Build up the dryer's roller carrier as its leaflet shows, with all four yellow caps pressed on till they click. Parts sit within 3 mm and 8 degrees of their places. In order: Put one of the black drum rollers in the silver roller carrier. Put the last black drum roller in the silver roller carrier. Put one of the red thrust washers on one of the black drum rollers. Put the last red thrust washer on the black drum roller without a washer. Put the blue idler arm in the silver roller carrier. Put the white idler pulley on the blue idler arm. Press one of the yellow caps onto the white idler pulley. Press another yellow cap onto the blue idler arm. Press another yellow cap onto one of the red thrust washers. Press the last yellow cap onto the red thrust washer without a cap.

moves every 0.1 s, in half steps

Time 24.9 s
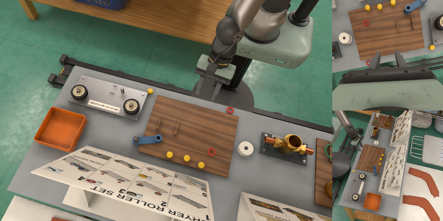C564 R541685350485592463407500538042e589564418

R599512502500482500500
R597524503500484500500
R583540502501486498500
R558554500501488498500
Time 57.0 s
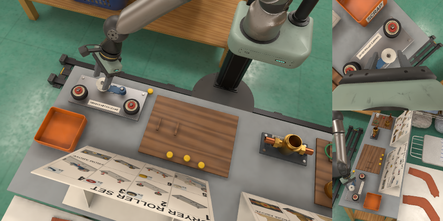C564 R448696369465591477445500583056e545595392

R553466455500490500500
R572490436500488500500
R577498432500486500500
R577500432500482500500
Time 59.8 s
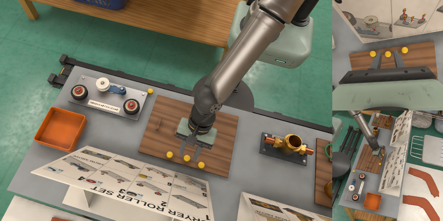C564 R524701303485590460406500535035e578587376

R498534496
R498532499
R500522500
R500512500
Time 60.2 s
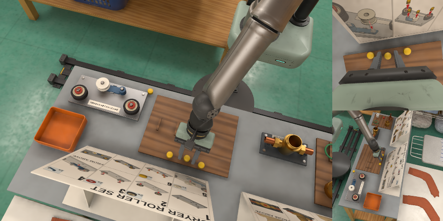C564 R524708302485590460406500535035e575591374

R500504500
hold
hold
R500500500501500498474
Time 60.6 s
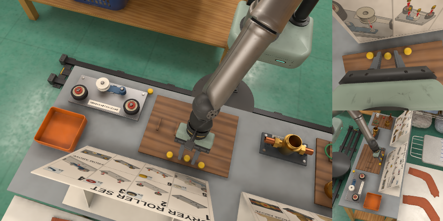C564 R524708302485590460406500535035e575591374

hold
hold
hold
R500496500
R500482500499502502500
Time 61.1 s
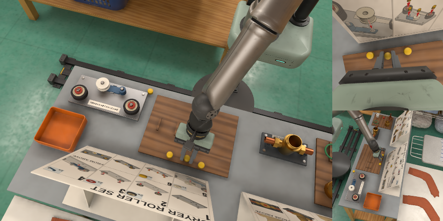C564 R524708302486590460406500535020e575591374

R496464502
R484442514500506500500
R470430526501510498500
R450440547500514500500
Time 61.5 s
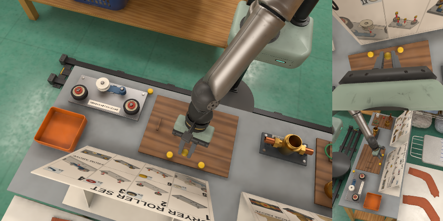C564 R520696305483590460408500539020e580586378

R429462562500516500500
R420482570500518500500
R420496570500518500500
R418500572500520500500
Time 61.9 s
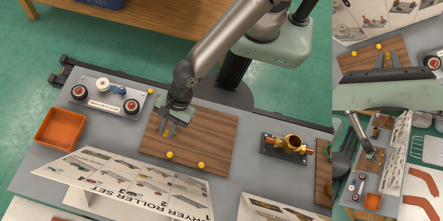C564 R503691320478590463414500551020e575583384

R416500575500522500500
R417500574502522501500
R418500572502522501500
R420500573500522500500
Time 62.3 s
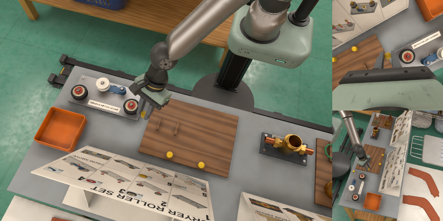C564 R485691336472590467424500565020e567584386

R419500575500522500500
R417500574499520502500
R418502572499520502500
R419500575500518500500
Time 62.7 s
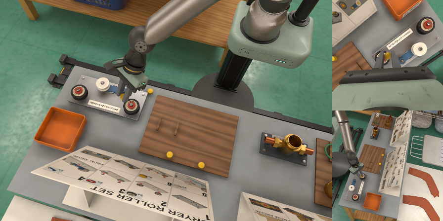C564 R467691353467590472435500576020e559587389

R421502571500516500500
R427506566500514500500
R437510557502510501500
R455514538501506503500
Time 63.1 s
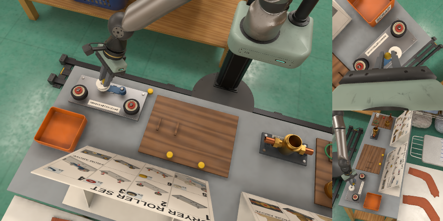C564 R450692367465590476443500582020e549593391

R476516520499504502500
R490510508500502500500
hold
hold
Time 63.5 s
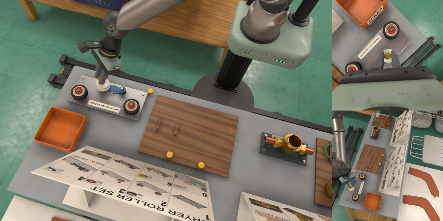C564 R447694370464590476445500583020e546595392

hold
R502506501
R502514501
R502516501
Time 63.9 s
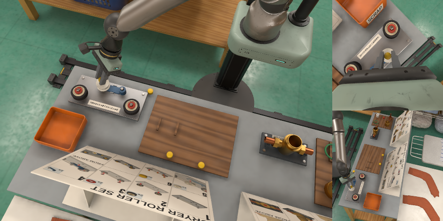C564 R447696370464590476445500583020e545595392

R500514500
R500514500
R500514500
R498514499
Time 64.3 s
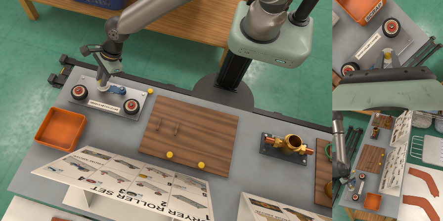C564 R447699370464590476445500583020e544596392

R498514499
R498516499
R497516498
R497518498
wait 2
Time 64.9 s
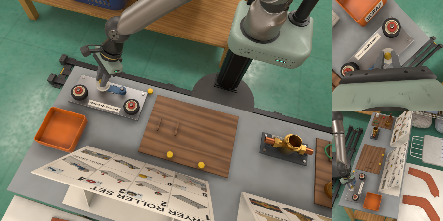C564 R447699370463590476445500583020e544597392

hold
R498508499
R500500500
R500496500
R500494500
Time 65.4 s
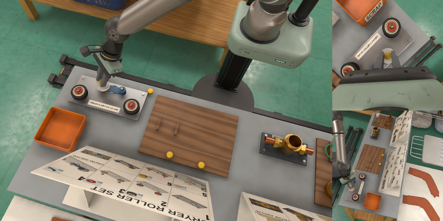C564 R447699370464590476445500583020e544597392

R500494500
hold
hold
hold
R500500500
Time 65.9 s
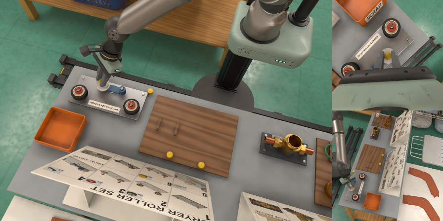C564 R447699370464590477445499583020e544596392

R500504500
hold
R500500500498500499514
R500500500500500500510
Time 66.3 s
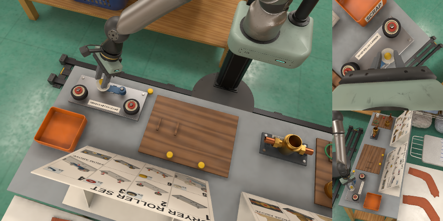C564 R447699370464590476445500583034e544597392

hold
hold
R502498501
R503482499
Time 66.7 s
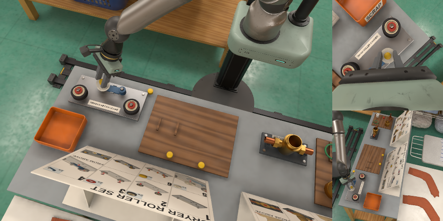C564 R447699370464590476445500583030e544596392

R510468499
R543478498501498498500
R577494498501494498500e541452521
R596500496501490498500e546446528
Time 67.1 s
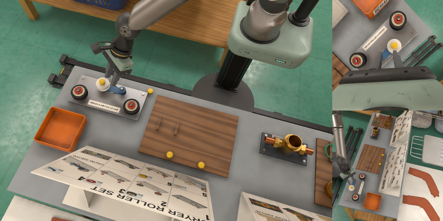C564 R459695370465590476442500582030e551589394

R603500497501490498505e551450524
R606502495501488498500e551454524
R604504495501488498500
R593510498502490497500
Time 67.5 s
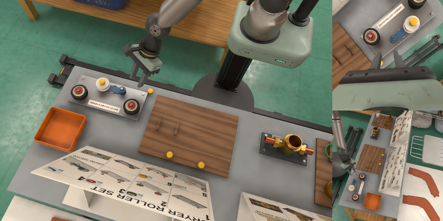C564 R482695369468591473435499576035e562578400

R579518497500492496500
R553520497
R528518501500498500500
R510512499
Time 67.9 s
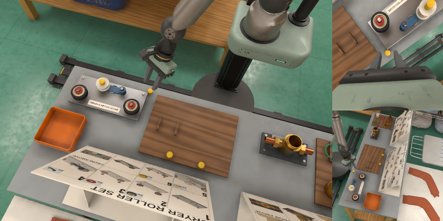C564 R492699369469591472433500574035e565575403

hold
hold
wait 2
R495510497
R491522492
